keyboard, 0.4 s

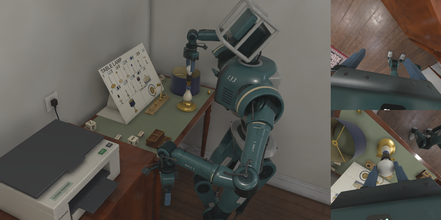R 184 883 1880, 1 100 0, 42 0 -91, 43. L 38 1005 974, 0 100 -1, -13 1 99, 110. Base. Camera 1885, 2 54 84, 100 -4 0

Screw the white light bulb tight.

R> z10
